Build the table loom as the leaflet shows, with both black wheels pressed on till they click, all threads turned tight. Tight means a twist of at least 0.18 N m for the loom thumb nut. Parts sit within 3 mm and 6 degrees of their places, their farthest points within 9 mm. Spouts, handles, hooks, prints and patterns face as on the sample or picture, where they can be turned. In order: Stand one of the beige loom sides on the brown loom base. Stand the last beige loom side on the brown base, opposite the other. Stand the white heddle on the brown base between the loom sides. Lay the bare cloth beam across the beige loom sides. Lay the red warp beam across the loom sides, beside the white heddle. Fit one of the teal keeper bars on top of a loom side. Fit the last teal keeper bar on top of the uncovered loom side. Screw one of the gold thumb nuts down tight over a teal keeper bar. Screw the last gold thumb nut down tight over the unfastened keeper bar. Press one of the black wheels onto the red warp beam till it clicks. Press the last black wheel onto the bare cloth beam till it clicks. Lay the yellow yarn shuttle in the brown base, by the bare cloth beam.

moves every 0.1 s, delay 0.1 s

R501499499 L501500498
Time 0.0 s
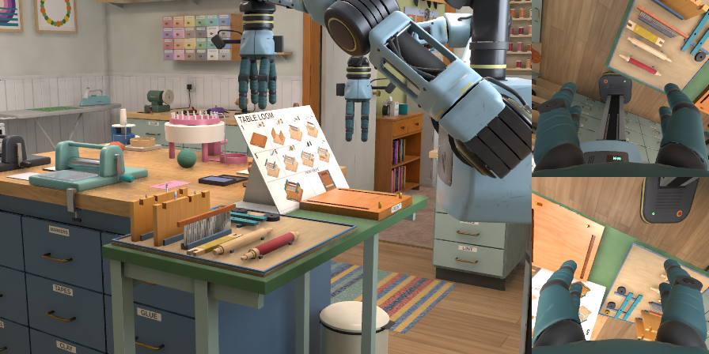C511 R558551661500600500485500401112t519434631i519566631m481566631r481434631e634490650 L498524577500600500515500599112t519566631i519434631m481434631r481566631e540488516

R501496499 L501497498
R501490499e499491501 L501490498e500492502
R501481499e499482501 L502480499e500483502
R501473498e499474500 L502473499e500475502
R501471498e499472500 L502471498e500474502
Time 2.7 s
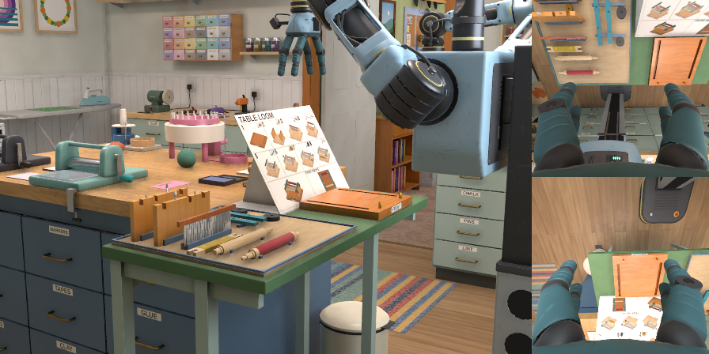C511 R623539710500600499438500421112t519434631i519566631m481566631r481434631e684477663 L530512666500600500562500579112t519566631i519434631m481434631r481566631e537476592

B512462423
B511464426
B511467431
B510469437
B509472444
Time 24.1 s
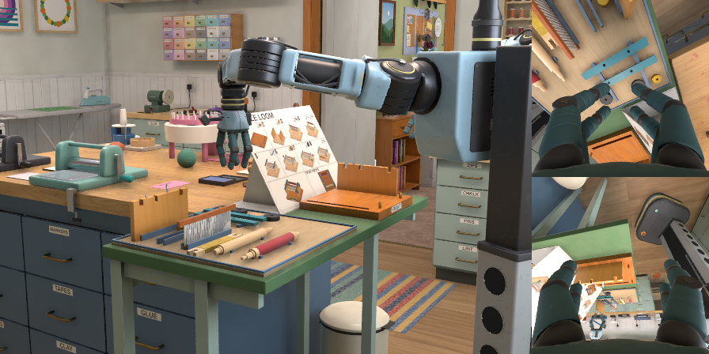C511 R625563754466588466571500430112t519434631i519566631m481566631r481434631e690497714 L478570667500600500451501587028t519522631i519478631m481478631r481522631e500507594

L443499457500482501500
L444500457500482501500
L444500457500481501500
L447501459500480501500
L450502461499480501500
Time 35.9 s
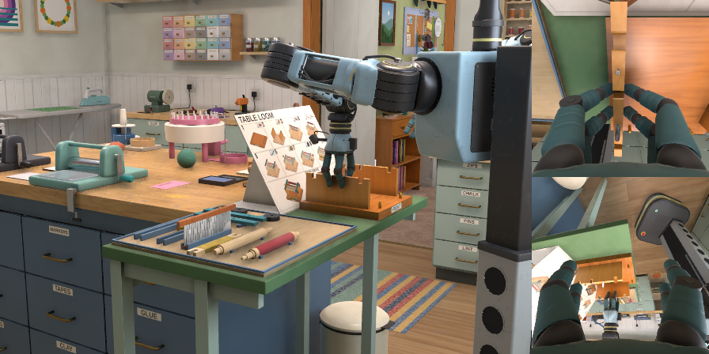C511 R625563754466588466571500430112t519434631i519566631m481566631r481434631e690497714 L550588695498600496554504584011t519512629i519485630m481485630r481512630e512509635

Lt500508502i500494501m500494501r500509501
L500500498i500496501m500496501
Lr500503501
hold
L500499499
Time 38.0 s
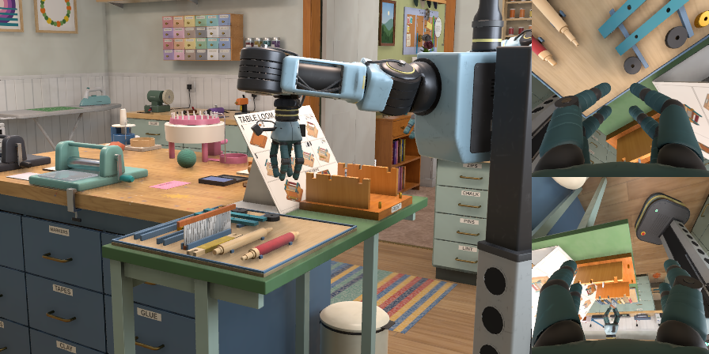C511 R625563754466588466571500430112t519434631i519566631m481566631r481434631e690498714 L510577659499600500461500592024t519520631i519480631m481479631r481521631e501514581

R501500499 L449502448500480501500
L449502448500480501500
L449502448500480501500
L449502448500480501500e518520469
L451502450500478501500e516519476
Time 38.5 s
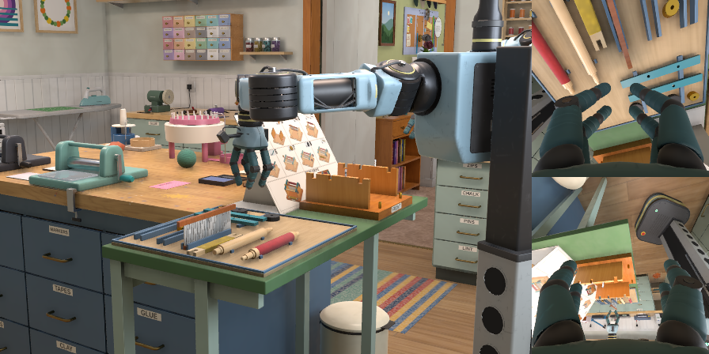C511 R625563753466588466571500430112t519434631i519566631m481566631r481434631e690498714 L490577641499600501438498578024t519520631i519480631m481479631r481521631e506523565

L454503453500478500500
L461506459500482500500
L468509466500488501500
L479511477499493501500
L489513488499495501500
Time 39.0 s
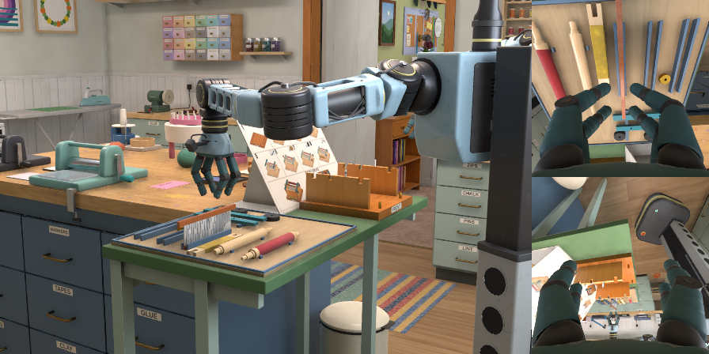C511 R625563753466588466571500430112t519434631i519566631m481566631r481434631e690498714 L471579622499600502419498558024t519520631i519480631m481479631r481521631e512529556

L497510495
hold
hold
L501500499
hold
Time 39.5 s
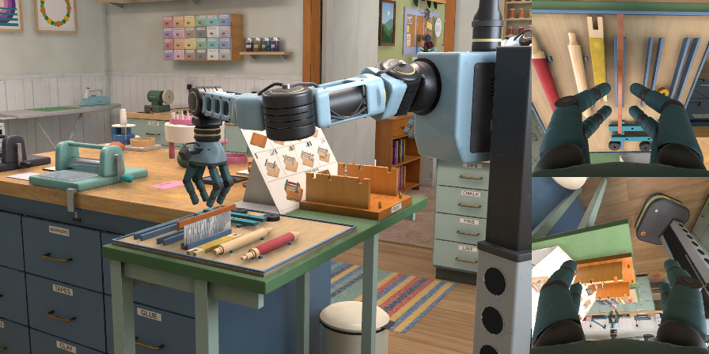C511 R625563753466588466571500430112t519434631i519566631m481566631r481434631e690498714 L468583619498600501416498555024t519520631i519480631m481479631r481521631e513529555

hold
hold
L501499500
L502499501
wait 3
L501504499
L501509500501499501500
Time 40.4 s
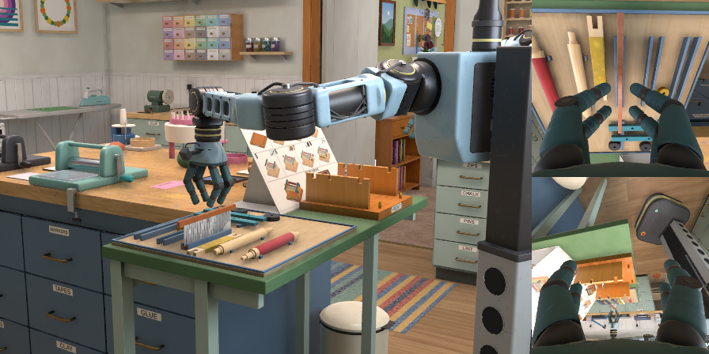C511 R625563753466588466571500430112t519434631i519566631m481566631r481434631e690498714 L469583620498600501416498555024t519520631i519480631m481479631r481521631e513529555

L501515500
L501518500
L501516499
L501513499t500495500i500505500m500505500r500495500
L502508499
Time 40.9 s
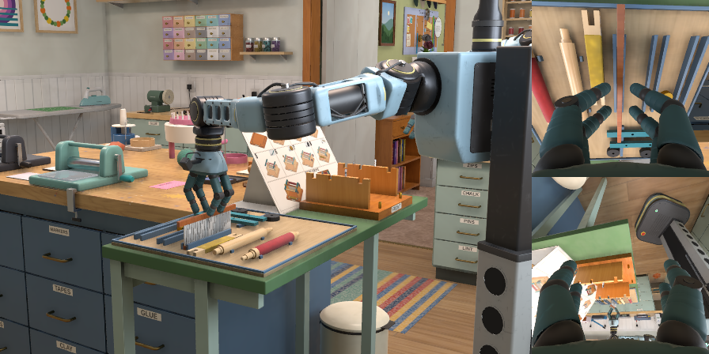C511 R625563753466588466571500430112t519434631i519566631m481566631r481434631e690498714 L468590620498600502416497554024t519520631i519480631m481480631r481520631e513529555

L502504499i500506500m500505500r500495500
L501501500t500495500i500506500m500505500r500495500
Li500505500m500505500r500495500
Lt500495500i500506500m500505500r500495500
Lt500495500i500506500m500505500r500495500
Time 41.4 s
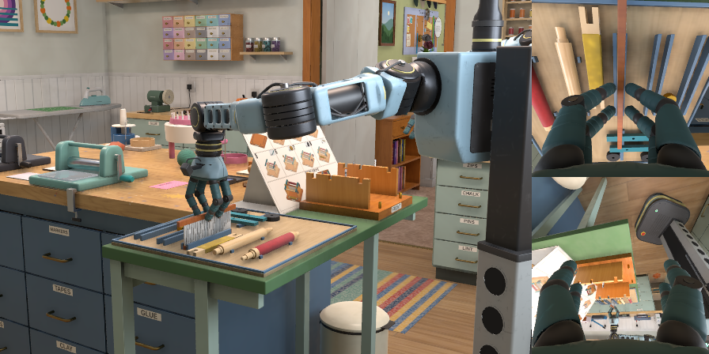C511 R625563753466588466571500430112t519434631i519566631m481566631r481434631e690498714 L469591620497600502416497554009t519513631i519487631m481486631r481514631e513529555

Lt500495500i500506500m500505500r500495500
Lt500499499i500502499m500502499r500498499
Lt500485492i500524486m500523487r500477487
L501500499t500472481i500542466m500541468r500460468
Lt500464471i500548448m500547450r500453450
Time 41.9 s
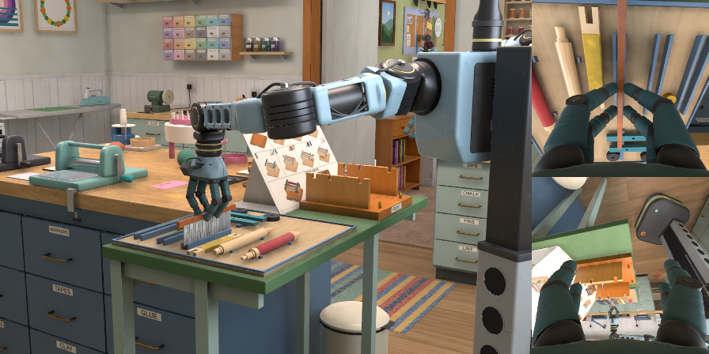C511 R625563753466588466571500430112t519434631i519566631m481566631r481434631e690498714 L469591620497600502416497554003t519510631i519491632m481490631r481510631e513529555

Lt500465473i500547450m500546452r500454452
L501495500m500546452
L501487500t500466474i500547450e501502499
L507480507e499502502
L516476517
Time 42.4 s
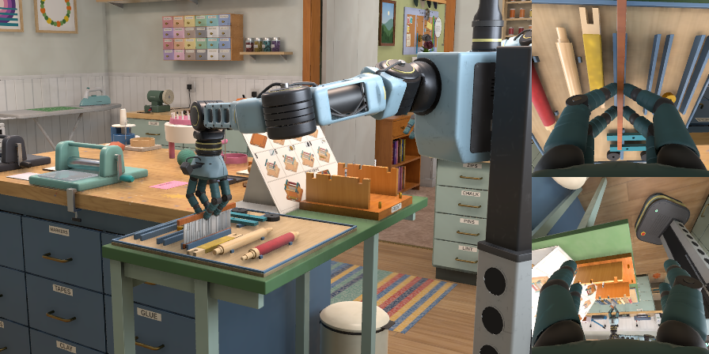C511 R625563753466588466571500430112t519434631i519566631m481566631r481434631e690498714 L469589620498600502416497554000t519508630i519492631m481491630r481508630e513529555

L526475530
L535475541
L540475548500500499500
L543476551
L545477552500500498500
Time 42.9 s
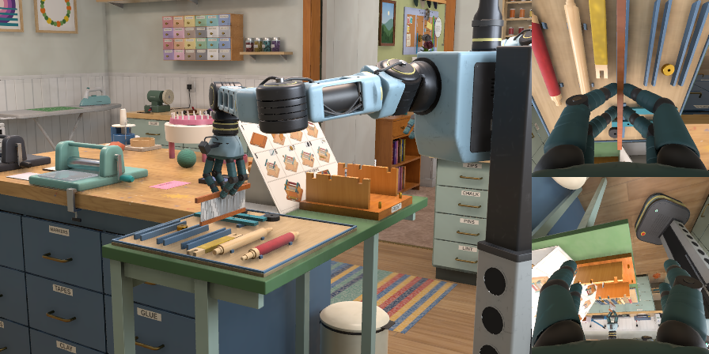C511 R625563753466588466571500430112t519434631i519566631m481566631r481434631e690497714 L481579635497600502416497554000t519508630i519492631m481492630r481508630e507524563

L546478552
L547479553500500498500
L547480553e486470552
L548481553500500498500e490468555
L548482553e495467558
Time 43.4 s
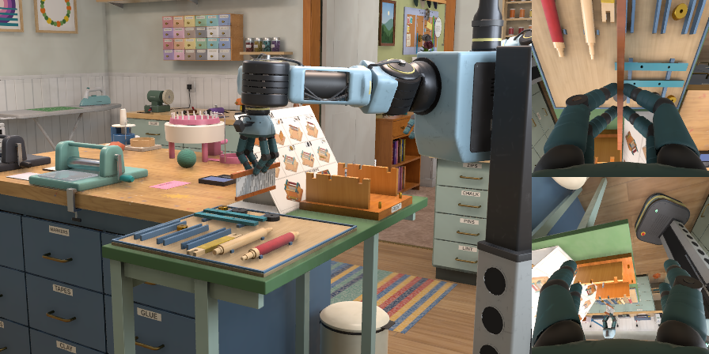C511 R625563754466588466571500430112t519434631i519566631m481566631r481434631e690497714 L500570658499600501416498554000t519508630i519492631m481492630r481508630e501512583

L548483552
L549485552
L550487552500500498500
L551489552
L551491552
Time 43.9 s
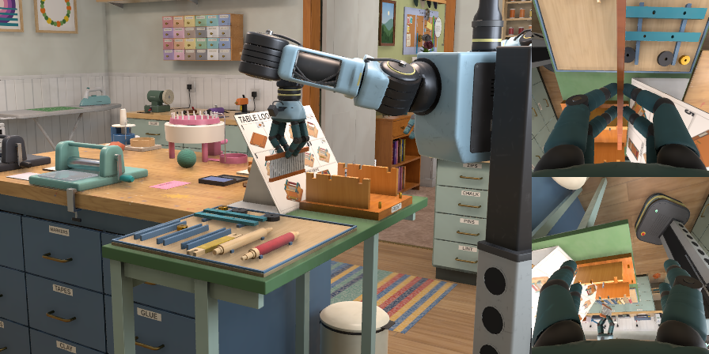C511 R625563754466588466571500430112t519434631i519566631m481566631r481434631e690497714 L518564678499600500416499554000t519508630i519492631m481492630r481508630e501503603

L552493551501500498500e523487560
L553495550e528490559
L554497550501500498500e532494558
L552499548501500498500
L549500546501500498500
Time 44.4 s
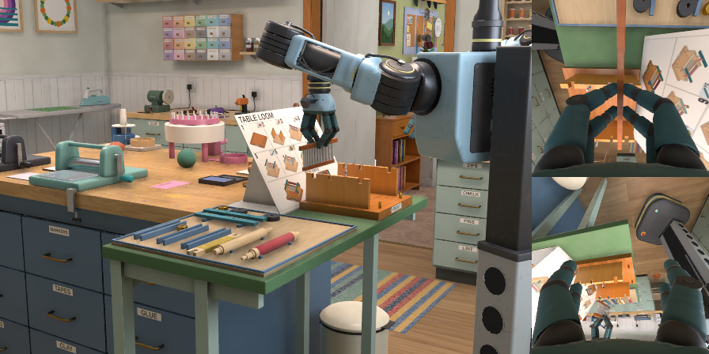C511 R625563754466588466571500430112t519434631i519566631m481566631r481434631e690497713 L540561699501600499416502554000t519508630i519492631m481492630r481508630e511497628

L543502540
L537504533t500467475i500547449r500454453
L527507524501500499500
L515511514
L506511506
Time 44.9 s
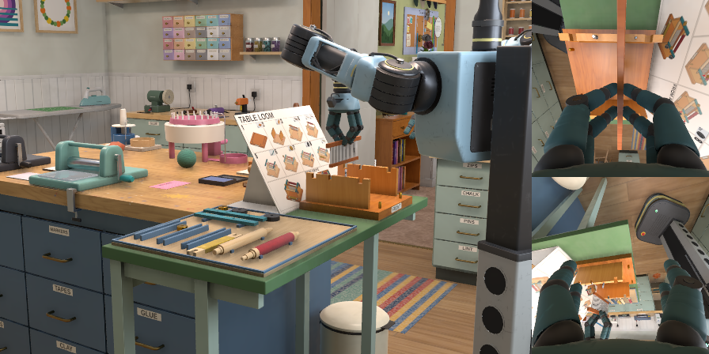C511 R625563754466588466571500430112t519434631i519566631m481566631r481434631e690497713 L558563716503600499416503554000t519508630i519492631m481492630r481508630e526500647

hold
hold
hold
hold
hold
hold
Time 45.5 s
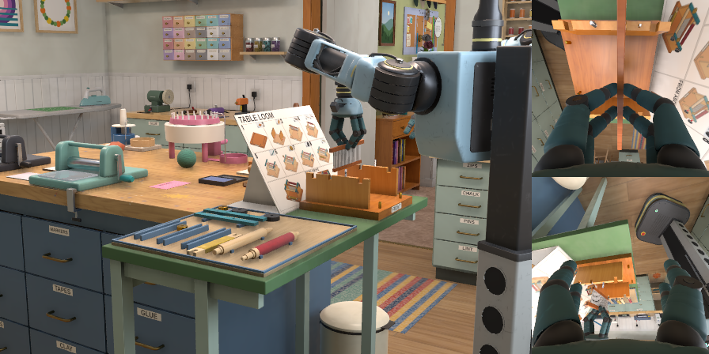C511 R625563754466588466571500430112t519434631i519566631m481566631r481434631e690497713 L559566718503600499416503554000t519508630i519492631m481492630r481508630e527501648

L499499498
L498499497
hold
hold
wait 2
L500505499500500501500
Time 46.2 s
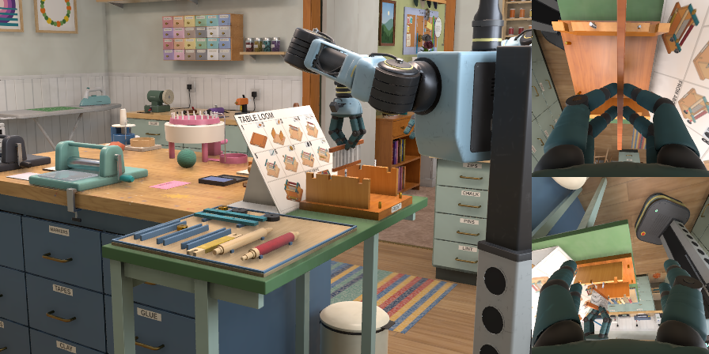C511 R625563754466588466571500430112t519434631i519566631m481566631r481434631e690497714 L559566717503600499416503554000t519508630i519492631m481492630r481508630e526501647

L500510499500500502500
L500519499
L500525499
L499529498
L500528498
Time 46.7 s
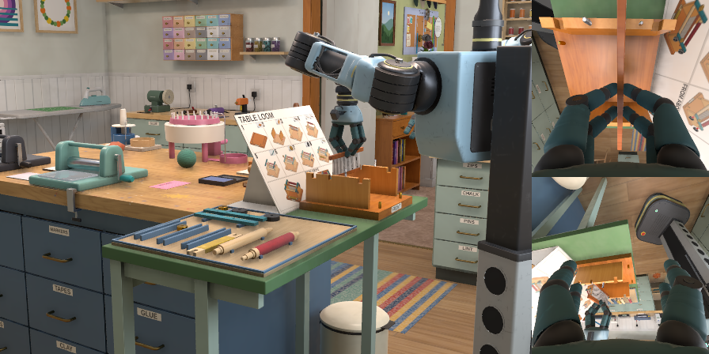C511 R625563754466588466571500430112t519434631i519566631m481566631r481434631e690497713 L559572718502600499416502554000t519508630i519492631m481492630r481508630e527503649

L500522498
L500516498
L499509498
hold
hold
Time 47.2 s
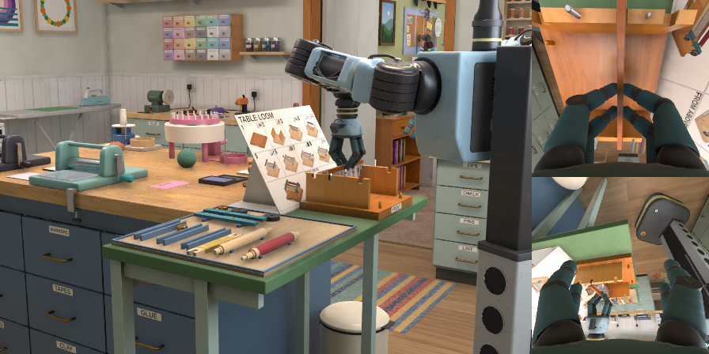C511 R625563754466588466571500430112t519434631i519566631m481566631r481434631e690497713 L559581717502600499416502554000t519508630i519492631m481492630r481508630e527507650

L500500499i500547447
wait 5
L500501499501501501500
L500502499
L500504499
L500505498500500500500
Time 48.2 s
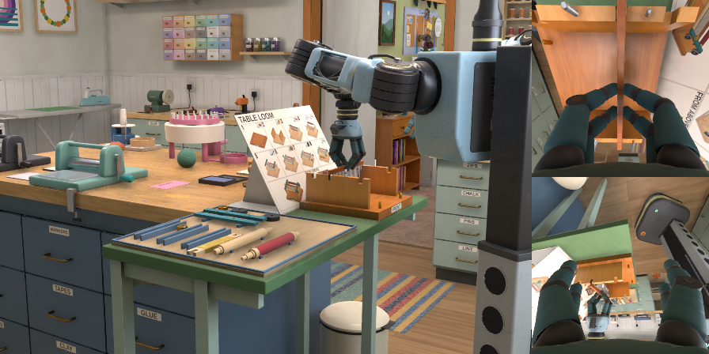C511 R625563754466588466571500430112t519434631i519566631m481566631r481434631e690497713 L559581718501600500416501555000t519508630i519492631m481492630r481508630e527507650

L500506498
L500506498
L500506498
L500506498
L500505498
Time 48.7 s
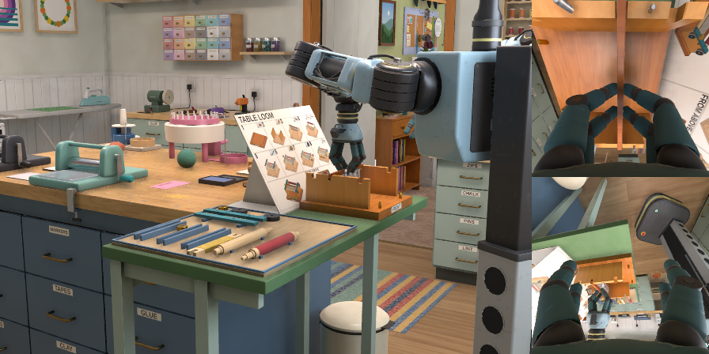C511 R625563754466588466571500430112t519434631i519566631m481566631r481434631e690497713 L559584718501600500416501555000t519508630i519492631m481492630r481508630e527508650

hold
L499502499
hold
hold
hold
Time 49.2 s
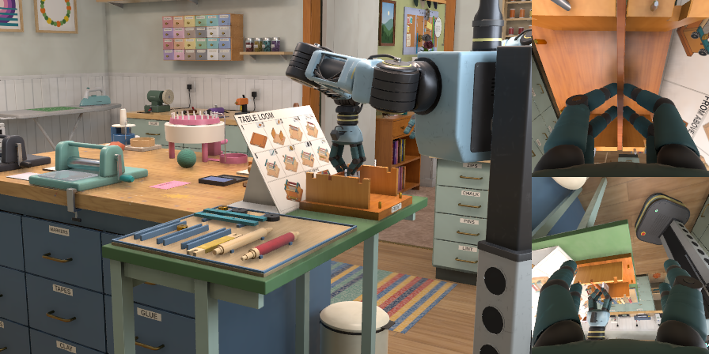C511 R625563754466588466571500430112t519434631i519566631m481566631r481434631e690497714 L559585718501600500416501554000t519508630i519492631m481492630r481508630e527509651

L500501499t500474484i500541464m500540467r500461468
L500500499t500490496i500517491m500516492r500484492
Lt500501500i500499500m500499500r500501500
L500499498t500503500i500497500m500497500r500503500
L500493498t500505500i500496500m500496500r500505500
L499485497t500502500m500498500r500502500
L494476490t500508500i500491500m500492500r500508500
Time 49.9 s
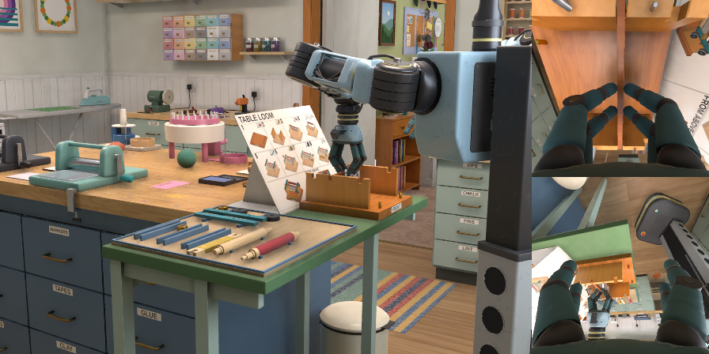C511 R625563754466588466571500430112t519434631i519566631m481566631r481434631e690497714 L559584718501600500416501555009t519513630i519488631m481488631r481513631e527509650

L487472480t500509501i500490500m500490500r500510500
L476476466t500508501e473481469
L466484454e466484459
L460493445t500502500e462489450
L458499442
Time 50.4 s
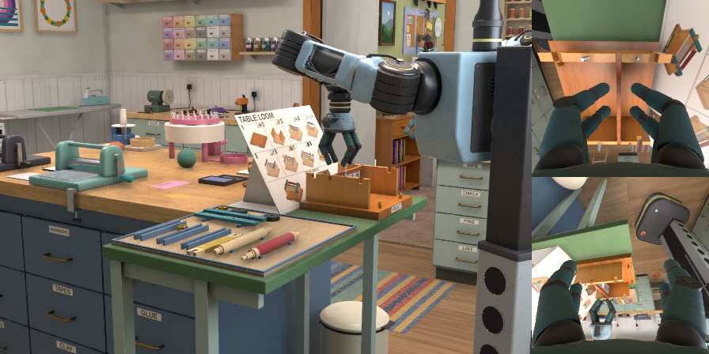C511 R625563754466588466571500430112t519434631i519566631m481566631r481434631e690497713 L551575706501600501416500555028t519522631i519478631m481478631r481522631e519502641

L458502441
L458504440
L459505440
L460505439
L460506439499500501500
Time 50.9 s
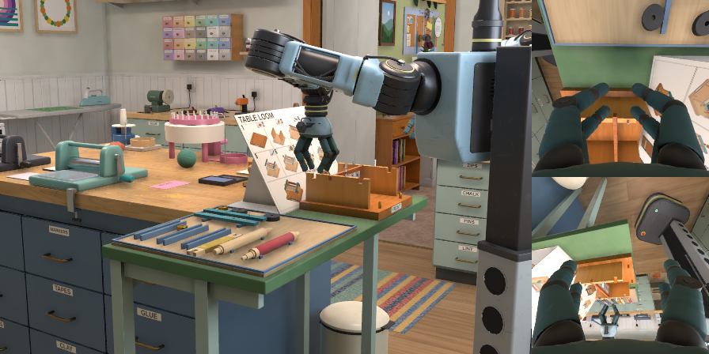C511 R625563754466588466571500430112t519434631i519566631m481566631r481434631e690498714 L533576682501600501416500555029t519523631i519477631m481477631r481523631e504502616

L461507439
L462509439
L462509439
L463510438
L463510438
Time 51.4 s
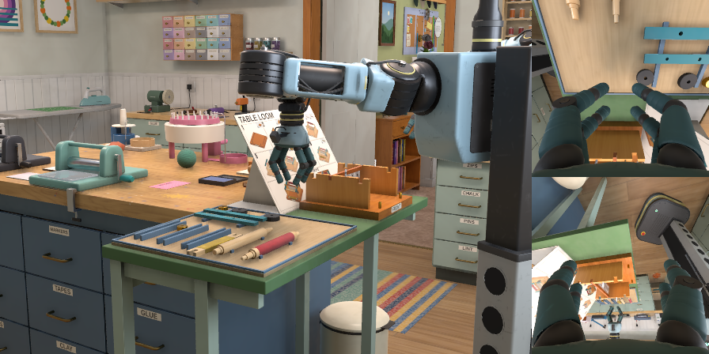C511 R625563753466588466571500430112t519434631i519566631m481566631r481434631e690498714 L516579657501600501416500554029t519523631i519477631m481477631r481523631e500512585

L465512438
L466513437
L466514437
L467515437
L469515440e538522461
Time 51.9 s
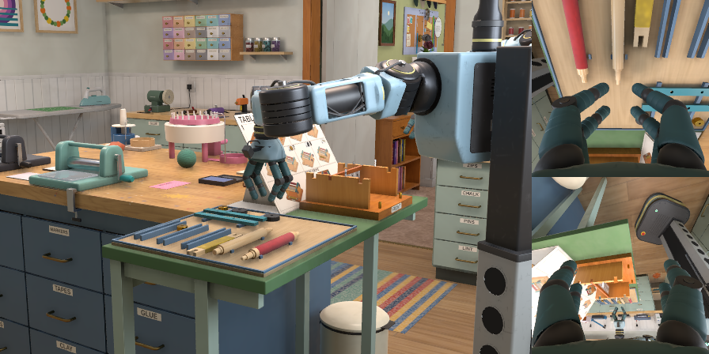C511 R625563753466588466571500430112t519434631i519566631m481566631r481434631e690498714 L501584631501600501416500555029t519523631i519477631m481477631r481523631e511528557

L472515445e534517469
L476516454e527512478
L481516463e520507484
L488516476499500501500
L494515488
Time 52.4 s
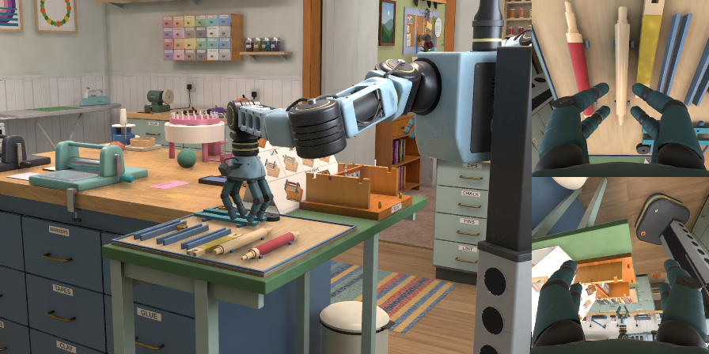C511 R625563753466588466571500430112t519434631i519566631m481566631r481434631e690498714 L490591612501600501416500554029t519523631i519477631m481477631r481523631e525535544

L499510495
hold
L501501499
hold
hold
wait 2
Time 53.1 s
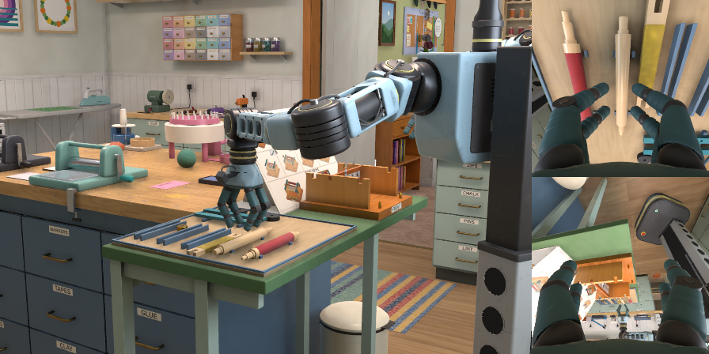C511 R625563753466588466571500430112t519434631i519566631m481566631r481434631e690498714 L489594610500600500416500554029t519523631i519477631m481477631r481523631e526535543

L502500500
hold
hold
L501499500
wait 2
L500505499
L500512499
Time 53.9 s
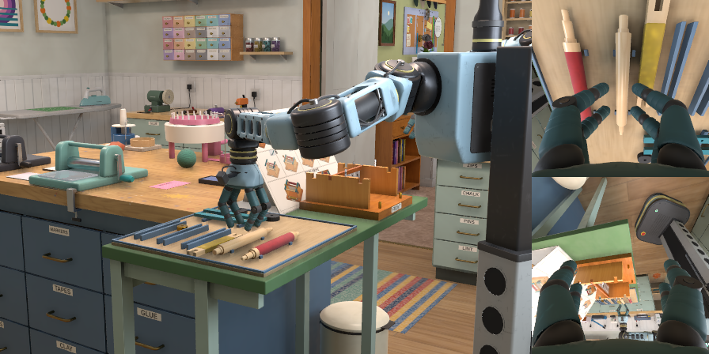C511 R625563753466588466571500430112t519434631i519566631m481566631r481434631e690498714 L489594610500600500416500554029t519523631i519477631m481477631r481523631e526535543

L500519499
L501522500e497501503
L501520500e497501503
L501516500t500495500i500506500m500505500r500495500e498503503
L500510500t500488500i500512500m500511500r500489500e497501503
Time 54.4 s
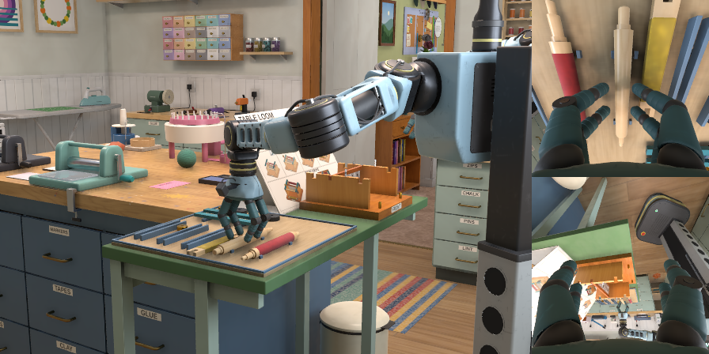C511 R625563753466588466571500430112t519434631i519566631m481566631r481434631e690498714 L489602610500600500416500554029t519523631i519477631m481477631r481523631e525535544

L499505500i500511500m500511500
L499501500t500494498i500510496m500509497r500491497
Lt500481489i500531481m500530482r500470483
Lt500469477i500546460m500545462r500456463
Lt500466475i500547456m500547457r500453458
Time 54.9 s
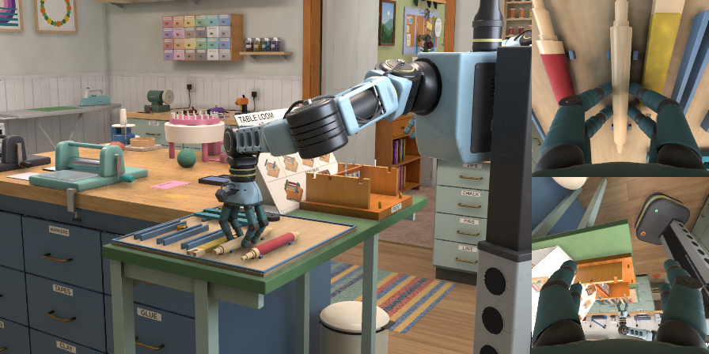C511 R625563753466588466571500430112t519434631i519566631m481566631r481434631e690498714 L489604611500600500416500555015t519516630i519485631m481485630r481516630e525535544

Lt500467477i500546457m500546458r500454459
Lt500468478
hold
hold
L502493501
L506486504
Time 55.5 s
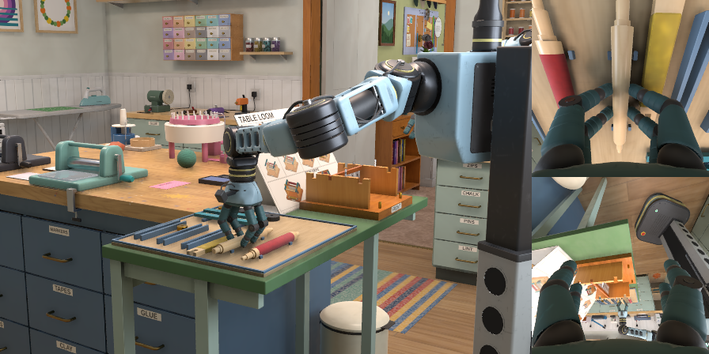C511 R625563753466588466571500430112t519434631i519566631m481566631r481434631e690498714 L488604611500600500416500554014t518516629i519485630m481485630r481515630e525535544

L515480512
L525477521e493498506
L535474531e487498511
L543473538
L547473542e472484523
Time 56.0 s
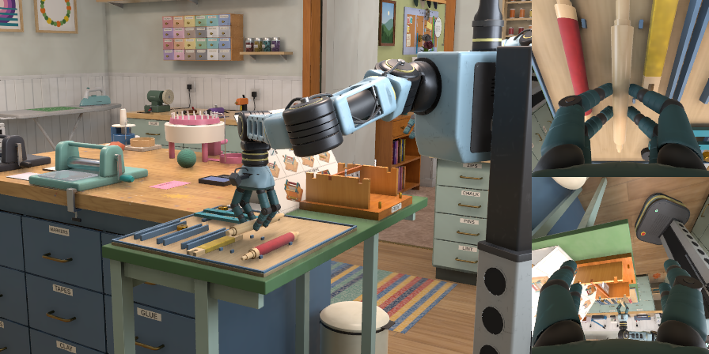C511 R625563753466588466571500430112t519434631i519566631m481566631r481434631e690497714 L497595619500600500416499554014t518516629i519485630m481485630r481515630e523534546

L549474544t500468480
L551475545
L551476545
L551477546
L551479547
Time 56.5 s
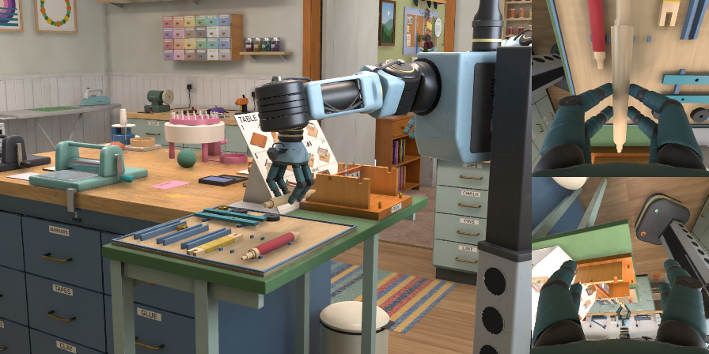C511 R625563753466588466571500430112t519434631i519566631m481566631r481434631e690498714 L518585638499600500416499554014t518516629i519485630m481485630r481515630e510526560

L550481549501500499500
L550482549e484460579
L550484550
L549486551
L549489552
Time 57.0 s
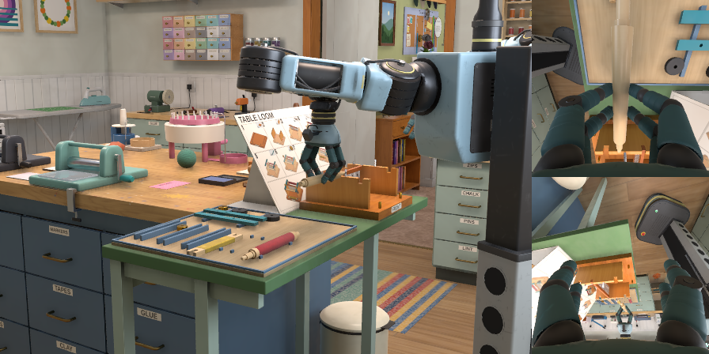C511 R625563754466588466571500430112t519434631i519566631m481566631r481434631e690498714 L538577658499600500416499554014t518516629i519485630m481485630r481515630e500510591

L549492553
L549494554502499498500e524484573
L549497555e530489570
L547498556e535494566
L546500555
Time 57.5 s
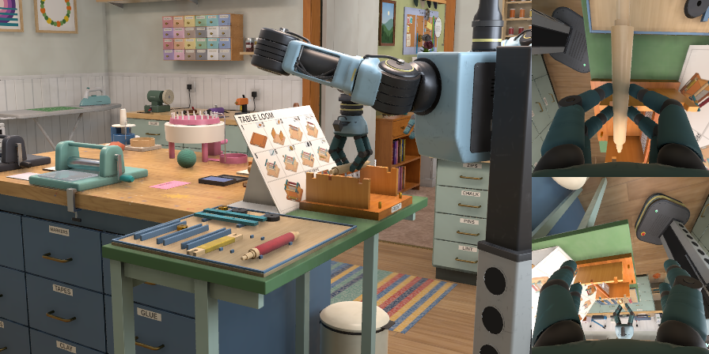C511 R625563754466588466571500430112t519434631i519566631m481566631r481434631e690497714 L558574681500600500416500554014t518516629i519485630m481485630r481515630e507501623

L544501552
L540503548
L533506540
L526509530
L516512518
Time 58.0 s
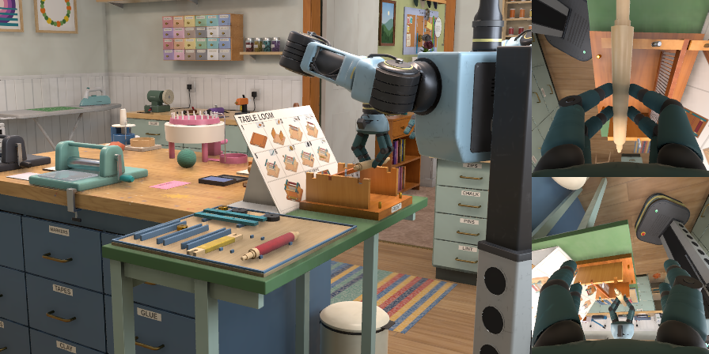C511 R625563754466588466571500430112t519434631i519566631m481566631r481434631e690497713 L575576702500600500416500554014t518516629i519485630m481485630r481515630e523502645

L507513509
hold
L500505500
Lt500469481m500546457r500455458
hold
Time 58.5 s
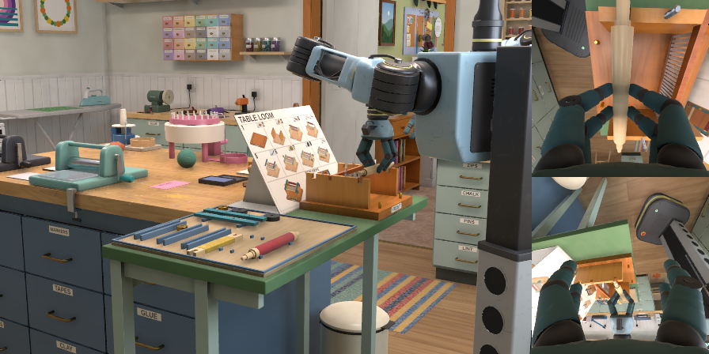C511 R625563754466588466571500430112t519434631i519566631m481566631r481434631e690497713 L578580705500600501416500554014t518516629i519485630m481485630r481515630e528505650

hold
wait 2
L498499498
hold
hold
L499499498
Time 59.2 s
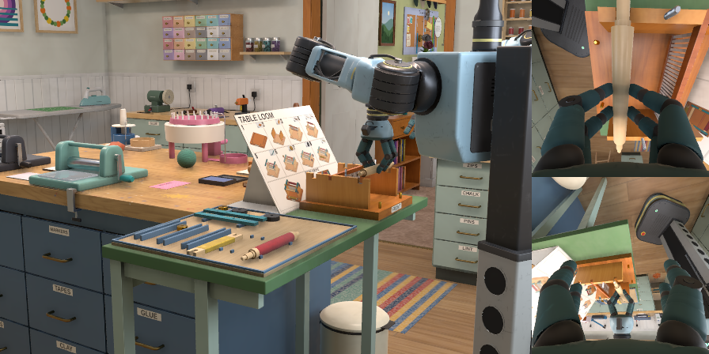C511 R625563754466588466571500430112t519434631i519566631m481566631r481434631e690497713 L578580705500600501416500554014t518516629i519485630m481485630r481515630e527505650

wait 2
L500500499502500499500
L500502499504500498500
L500504499504500497500
L500506499503500498500
L500506498
